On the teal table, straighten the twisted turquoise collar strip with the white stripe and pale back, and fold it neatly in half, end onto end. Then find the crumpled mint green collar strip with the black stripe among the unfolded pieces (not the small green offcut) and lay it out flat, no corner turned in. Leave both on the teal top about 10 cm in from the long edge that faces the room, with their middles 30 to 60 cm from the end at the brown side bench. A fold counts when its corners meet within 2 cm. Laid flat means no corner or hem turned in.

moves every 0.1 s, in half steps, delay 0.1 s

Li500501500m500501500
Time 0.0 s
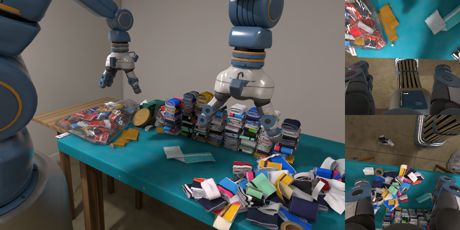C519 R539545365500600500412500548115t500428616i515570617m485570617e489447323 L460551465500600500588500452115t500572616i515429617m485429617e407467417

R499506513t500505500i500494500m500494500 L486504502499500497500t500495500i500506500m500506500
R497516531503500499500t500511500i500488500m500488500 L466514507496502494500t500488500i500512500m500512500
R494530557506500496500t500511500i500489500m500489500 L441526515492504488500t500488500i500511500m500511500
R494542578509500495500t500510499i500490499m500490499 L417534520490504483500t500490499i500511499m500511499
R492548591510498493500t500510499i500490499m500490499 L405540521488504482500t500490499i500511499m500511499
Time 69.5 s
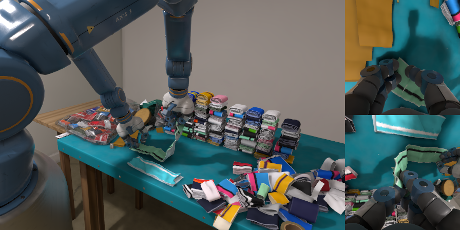C519 R514578446506594533415488552000t500500613i522505618m478503617e498476371 L474612478539588525590457511007t500516616i515485618m485487616e418504430

R556574457495504491500
R556574459493504490500
R557570462493502490500 Lm498496502
R552562462494502493500
R546550466 Lm498495503
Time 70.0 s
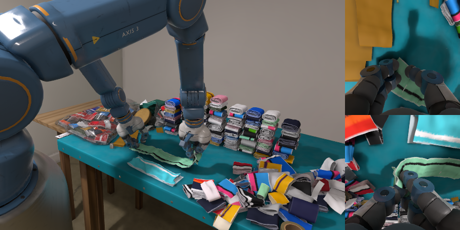C519 R529599435514595527416497554000t500500613i522505618m478503617e503487374 L474611479539588525590457511007t500516616i515485618m485487616e418504430

R539534471499500502500
R533522480501498507500
R527514484500498509500 Lm498494503
R519508487499498506500
R510504493
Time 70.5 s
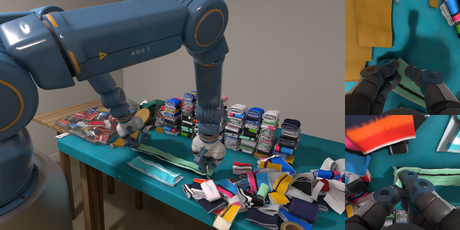C519 R539606428510596526416494554000t500500613i522505618m478503617e512496367 L474611479539588525590457511007t500516616i515485618m485487617e418504430

Ri493485491
Lm499493503
Ri493484489m507486490
hold
hold
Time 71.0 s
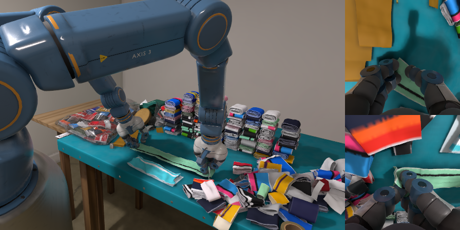C519 R540607428510596526416494554000t500500613i523504617m478502616e513497366 L474611479539588525589457511007t500516616i515485618m485487617e418504430

Lm498492503
hold
R498500499502500501500
R495502502 L496506498
R489504504499500502500 L492508499
R484508506498500504500 L486508502m499491504
R482508507 L480506504
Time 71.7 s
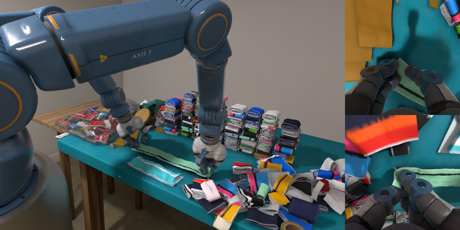C519 R538607428509596527416493554000t500500613i523503617m477501616e513498366 L474611479540588525589457511007t500516616i515485618m484487616e417504430

R482508507501498503500 L476506505
R479508508500498504500 L475506506m501489505
R480508506 L475506506
R482508507499500502500 L477506507m502488505
R487508505499500502500 L480506504
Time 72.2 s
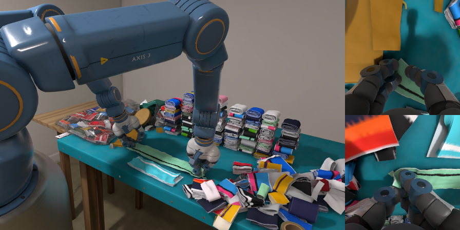C519 R533610430506596527416490553000t500500613i524502616m477501616e512499368 L469612480540588525589457512007t500516616i515485618m483488616e413503433

R492504503 L486506502m502487505
Lm502487505
L493506501m502486505
hold
Lm502486505
Rt500511491i493489493m507490494 Lm503485505
Rt500497499i494502500m506504501
Rt500481503i493521502m506521502
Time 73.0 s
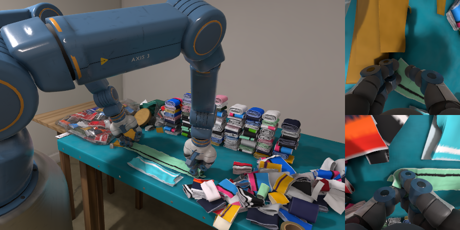C519 R531611431505596526416490553000t500500613i524502616m477501616e512500369 L467611481540588525589456512007t500516616i515485618m484487616e411502434

Rt500468504i494528501m506527502 Lm503485506
Rt500470502i493529500m507530501
Rt500480500i496519500m504519500
Rt500491499i496514499m504515499
Rt500497500i496509499m504510499 Lm502485506
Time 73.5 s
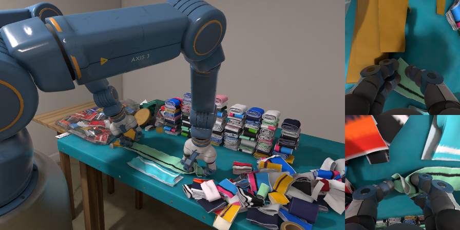C519 R531611431505596526416490553033t500471616i517527617m483526617e512500369 L467611481540588525589456512008t500516616i515485618m485486617e411502434

Ri496506500m504508500
Lm502484506
Ri497500500 Lm502484505
Ri500496501m500497501
Ri501495501m499495501 Lm502483505
